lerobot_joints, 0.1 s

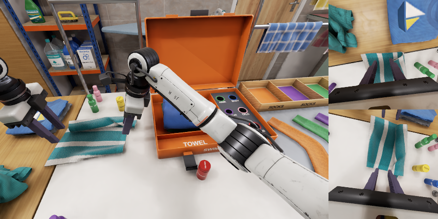R joints 62 -6 -46 70 -129 99 -37, 523 96 864, 6 33 -94, 100 3 7, 34. L joints 57 50 -41 91 71 -105 -61, 514 331 863, 8 -11 -99, 100 2 8, 46. Torso joints 292. Base. Head -5 42. Camera 153 -7 1268, 74 -7 -67, -9 -100 0
{"right_j1.pos": 62.1, "right_j2.pos": -5.7, "right_j3.pos": -45.8, "right_j4.pos": 70.0, "right_j5.pos": -128.7, "right_j6.pos": 99.3, "right_j7.pos": -37.3, "right_grip.pos": 27, "left_j1.pos": 56.9, "left_j2.pos": 50.0, "left_j3.pos": -40.5, "left_j4.pos": 90.5, "left_j5.pos": 71.4, "left_j6.pos": -104.6, "left_j7.pos": -60.7, "left_grip.pos": 36, "t1.pos": 292.1, "forward.pos": 0.0, "left.pos": 0.0, "turn_left.pos": 0.0, "pan.pos": -5.0, "tilt.pos": 42.1}

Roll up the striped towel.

{"right_j1.pos": 59.3, "right_j2.pos": -5.9, "right_j3.pos": -45.0, "right_j4.pos": 73.9, "right_j5.pos": -127.6, "right_j6.pos": 99.2, "right_j7.pos": -35.1, "right_grip.pos": 27, "left_j1.pos": 56.6, "left_j2.pos": 53.6, "left_j3.pos": -42.5, "left_j4.pos": 94.3, "left_j5.pos": 77.5, "left_j6.pos": -103.2, "left_j7.pos": -58.2, "left_grip.pos": 38, "t1.pos": 291.8, "forward.pos": -0.1, "left.pos": -0.1, "turn_left.pos": 0.0, "pan.pos": -5.0, "tilt.pos": 42.0}
